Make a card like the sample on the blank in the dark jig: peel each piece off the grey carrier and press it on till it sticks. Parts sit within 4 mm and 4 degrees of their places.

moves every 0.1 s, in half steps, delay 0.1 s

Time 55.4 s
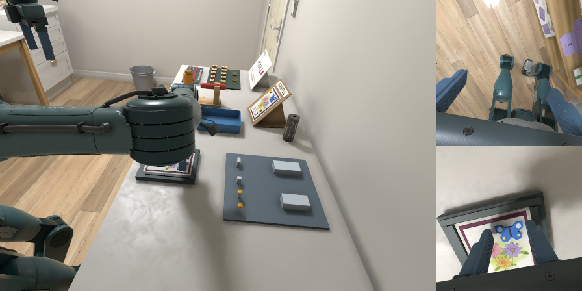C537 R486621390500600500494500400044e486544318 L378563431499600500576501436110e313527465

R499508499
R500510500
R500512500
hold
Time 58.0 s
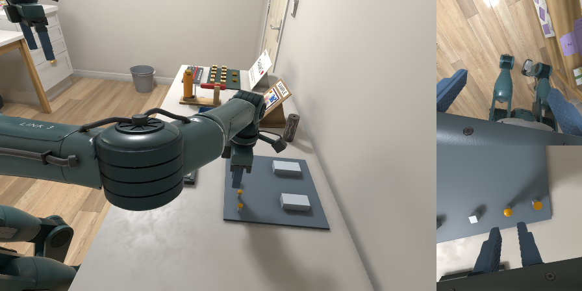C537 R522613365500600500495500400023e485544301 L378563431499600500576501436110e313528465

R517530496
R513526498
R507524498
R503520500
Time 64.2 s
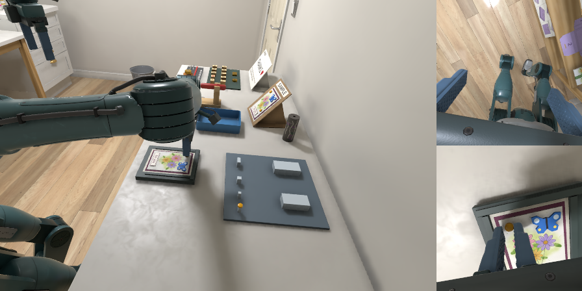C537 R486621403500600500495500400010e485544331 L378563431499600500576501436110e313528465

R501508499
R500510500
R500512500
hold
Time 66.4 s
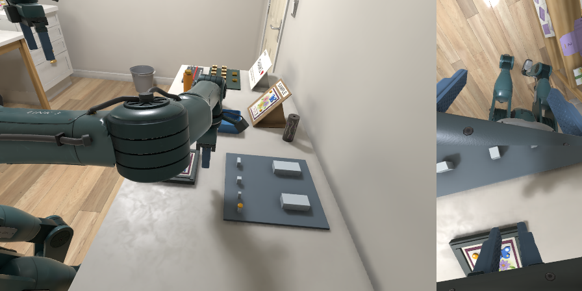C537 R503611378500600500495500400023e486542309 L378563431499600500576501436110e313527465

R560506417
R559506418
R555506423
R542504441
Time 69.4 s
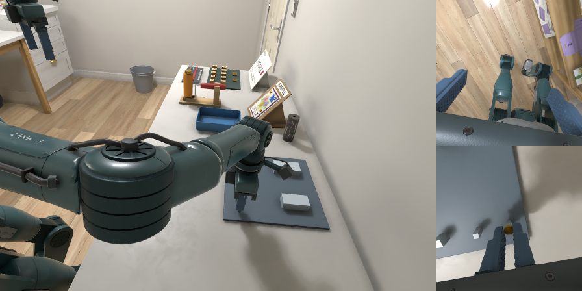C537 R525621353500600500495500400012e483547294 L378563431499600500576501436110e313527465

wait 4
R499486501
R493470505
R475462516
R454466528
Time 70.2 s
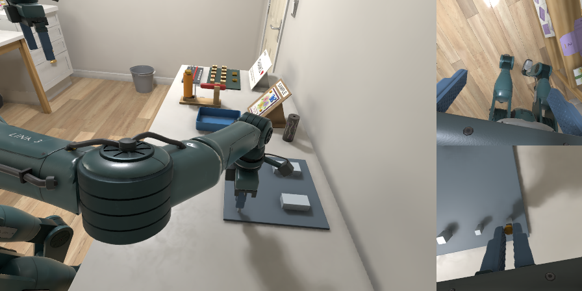C537 R524618353500600500495500400011e483546293 L378563431499600500576501436110e313527465

R430482542
R417500549
R411508552
R410510554e507490528
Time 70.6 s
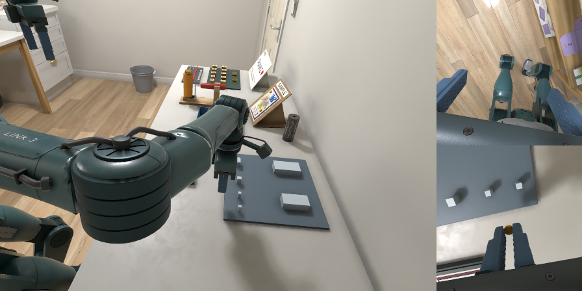C537 R511614361500600500495500400011e483545293 L378563431499600500576501436110e313527465

R408508555
R410508554
R408508552
R408508552
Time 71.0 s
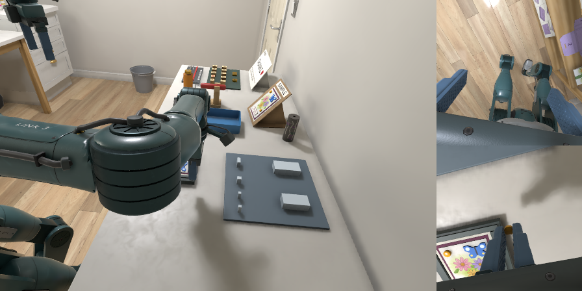C537 R491616373501600500495500400011e484544301 L378563431499600500576501436110e313528465

R411508552e507488565
R417508549
R433506540
R455504527
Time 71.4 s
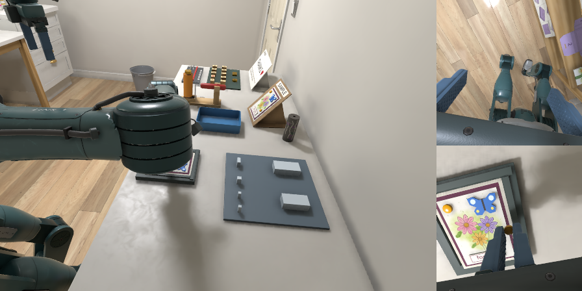C537 R472618384500600499495499400011e486542314 L378563431499600500576501436110e313528465

R478502513
hold
R500500500
hold
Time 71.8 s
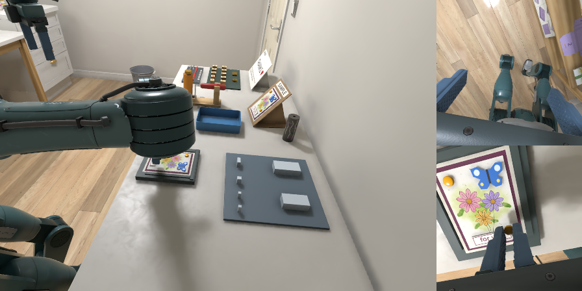C537 R466618388500600500495500400011e486542319 L378563431499600500576501436110e313528465

R500502500
R506510500
R508520499
R507520498
R504516498
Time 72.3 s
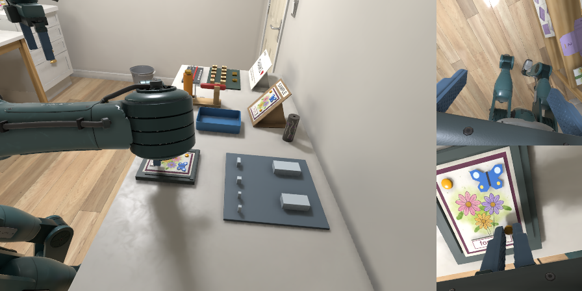C537 R467620388500600500495500400011e486543319 L378563431499600500576501436110e313528465

R503512500
R501512501
hold
R500502500
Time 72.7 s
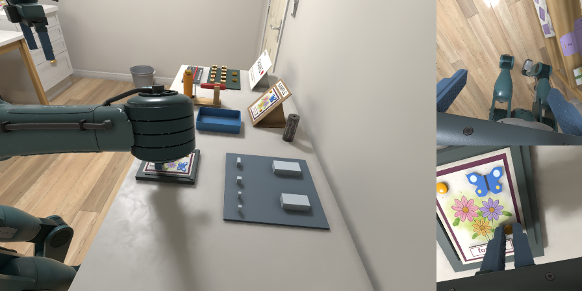C537 R468623388500600500495500400011e486544320 L378563431499600500576501436110e313528465

hold
hold
R500500500500500500506
hold
hold
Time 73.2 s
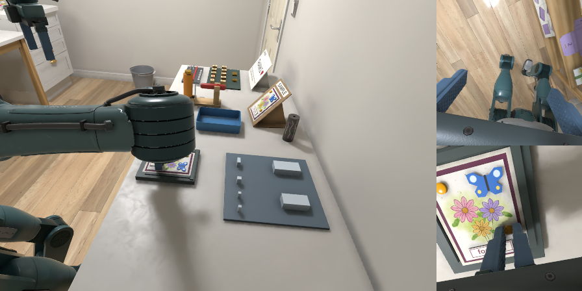C537 R468624388500600500495500400014e486544320 L378563431499600500576501436110e313528465

hold
R500494500
R500482500
R500480500
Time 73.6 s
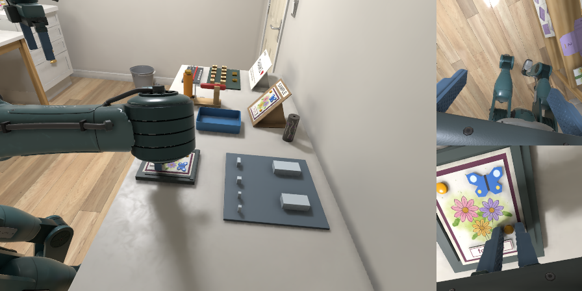C537 R468623388500600500495500400017e486544320 L378563431499600500576501436110e313528465

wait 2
R500500500
hold
R500500500500500500483
R501504501
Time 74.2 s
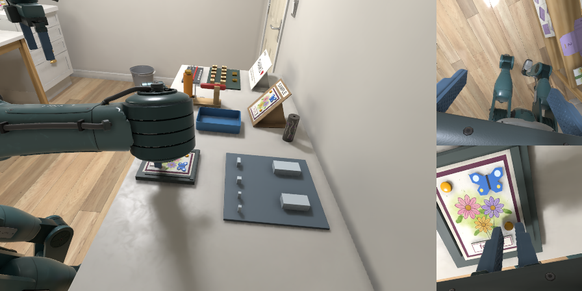C537 R468621388500600500495500400017e486543319 L378563431499600500576501436110e313528465

R501506501
R500508500
R500510500
R500512500
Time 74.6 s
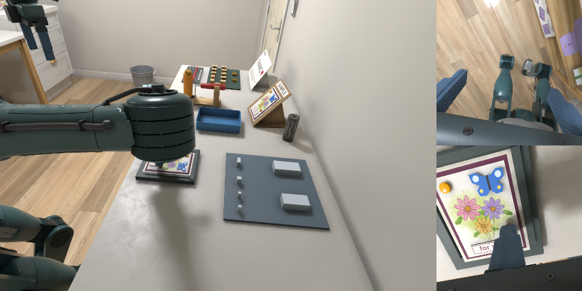C537 R468622388500600500495500400000e486544319 L378563431499600500576501436110e313528465

R501508499
R501506499
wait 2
R501498499
R501484499
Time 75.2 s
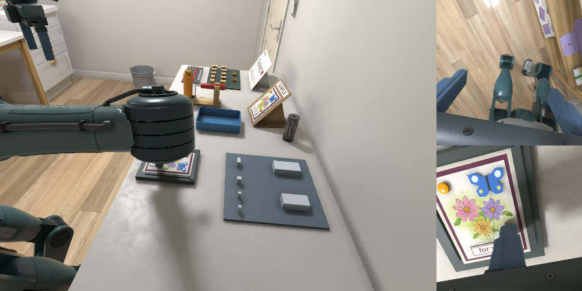C537 R468623388500600500495500400000e486544319 L378563431500600500576501436110e313528465

R500478500
R499484501
hold
hold
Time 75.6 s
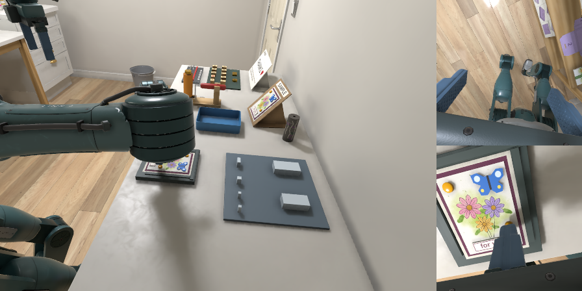C537 R468620388500600500495500400000e486543319 L378563431499600500576501436110e313528465

hold
R493482507500500500540
R484458518500500500540e497476516
R475432528500500500540e494464524
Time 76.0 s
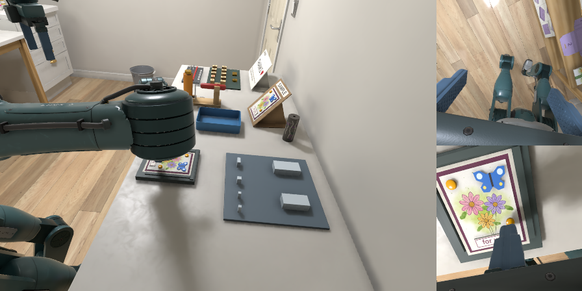C537 R467617389500600500495500400002e486543319 L378563431499600500576501436110e313528465

R470418534500500500540e492460530
R473428530500500500540
R481450521500500500540
R492474512500500500540
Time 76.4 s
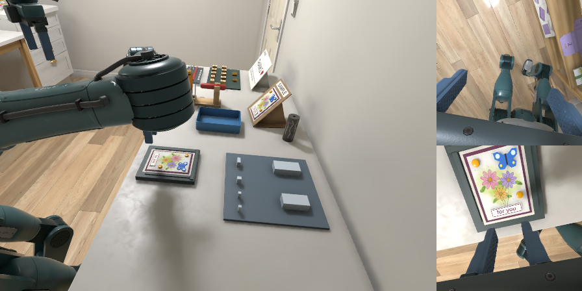C537 R461602395500600500495500400038e485535325 L378563431499600500576501436110e313527465

R497492503500500500537
R500500500
hold
hold
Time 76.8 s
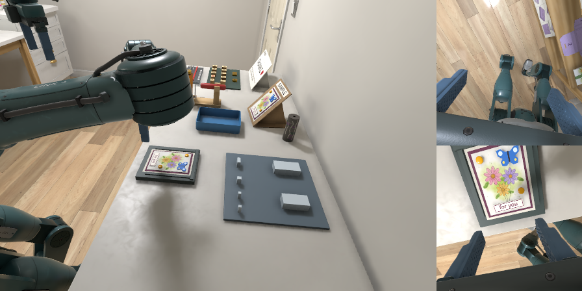C537 R460599396500600500495500400074e484534326 L378563431499600500576501436110e313527465

hold
hold
hold
hold
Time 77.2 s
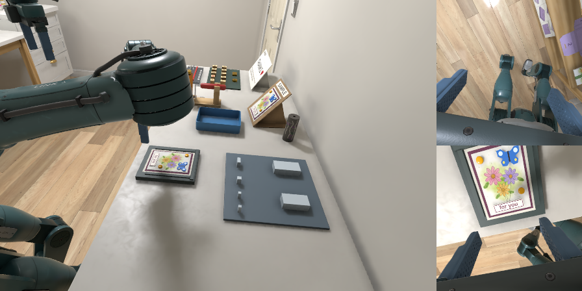C537 R460600396500600500495500400080e484534326 L378563431499600500576501436110e313527465

hold
hold
hold
hold
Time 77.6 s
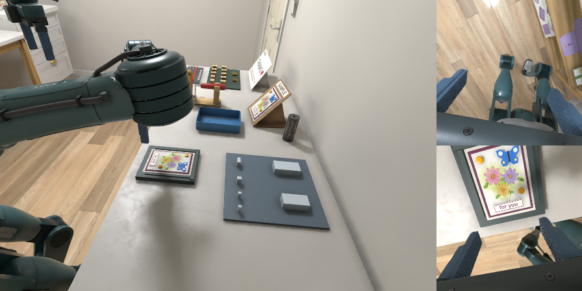C537 R460600396500600500495500400080e484534326 L378563431499600500576501436110e313527465

done
